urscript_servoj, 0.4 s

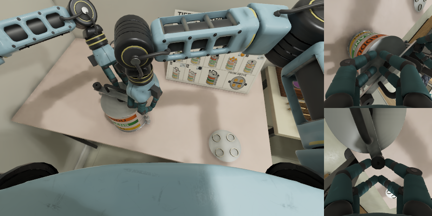R joints 97 10 -90 109 -83 89 -43, 326 49 194, 0 -1 -100, 79 -61 0, 21, tips 19 -18 130, 19 19 131, -19 6 127, -19 -6 127. L joints 93 47 -97 93 -57 89 -99, 420 150 175, -41 -32 -85, -68 -51 52, 4, tips 19 10 131, 19 -10 131, -19 -10 131, -19 10 131. Torso joints 677. Base. Head 0 63. Camera 116 1 577, 45 0 -89, 0 -100 0
servoj([1.6889, 0.1719, -1.5710, 1.9013, -1.4559, 1.5569, -0.7590]) # right
rq_move(207) # right
set_thumb([0.019, -0.018, 0.130]) # right
set_index([0.019, 0.019, 0.131]) # right
set_middle([-0.019, 0.006, 0.127]) # right
set_ring([-0.019, -0.006, 0.127]) # right
servoj([1.6172, 0.8177, -1.6961, 1.6224, -1.0006, 1.5498, -1.7261]) # left
rq_move(247) # left
set_thumb([0.019, 0.010, 0.131]) # left
set_index([0.019, -0.010, 0.131]) # left
set_middle([-0.019, -0.010, 0.131]) # left
set_ring([-0.019, 0.010, 0.131]) # left
set_torso([0.677])
set_base([0.000, 0.000, 0.0000])
set_head([0.0000, 1.0980])

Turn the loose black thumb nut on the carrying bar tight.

servoj([1.7306, 0.1252, -1.5943, 1.8757, -1.4189, 1.5257, 0.0202]) # right
rq_move(241) # right
set_thumb([0.019, -0.006, 0.126]) # right
set_index([0.019, -0.001, 0.123]) # right
set_middle([-0.019, 0.000, 0.124]) # right
set_ring([-0.019, 0.001, 0.124]) # right
servoj([1.6135, 0.8168, -1.6987, 1.6226, -1.0028, 1.5471, -1.7272]) # left
rq_move(234) # left
set_thumb([0.019, 0.010, 0.132]) # left
set_index([0.019, -0.016, 0.133]) # left
set_middle([-0.019, -0.021, 0.135]) # left
set_torso([0.676])
set_base([0.000, 0.000, 0.0001])
set_head([-0.0014, 1.0955])
